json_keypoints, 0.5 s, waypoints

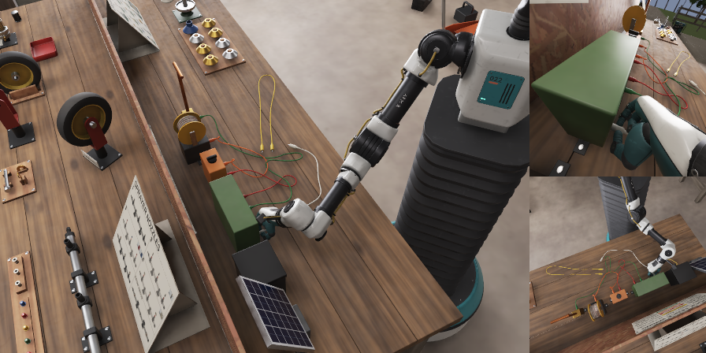R 469 -537 35, 33 -21 -92, -68 -73 -8, 0, tips 16 36 105, 18 57 108, 7 45 63, -10 43 56, -22 42 51. Base. Camera 1164 -134 1313, -56 -30 -78, -41 91 -5
{"arm": {"points": [429.6, -512.3, 145.4, 476.0, -529.7, 35.6, 462.3, -544.2, 34.0], "thumb": [16.2, 36.4, 105.3], "index": [18.4, 57.3, 107.9], "middle": [6.9, 44.8, 62.7], "ring": [-9.9, 43.2, 56.4], "little": [-21.5, 41.8, 51.2]}, "base": [0.0, 0.0, 0.000]}

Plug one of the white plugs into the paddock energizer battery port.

{"arm": {"points": [426.9, -510.6, 145.0, 474.1, -527.8, 35.5, 460.5, -542.4, 33.8], "thumb": [16.7, 38.1, 104.2], "index": [19.1, 54.6, 106.4], "middle": [6.9, 44.8, 62.6], "ring": [-10.0, 43.4, 56.1], "little": [-21.2, 41.0, 51.7]}, "base": [0.3, -0.2, 0.001]}
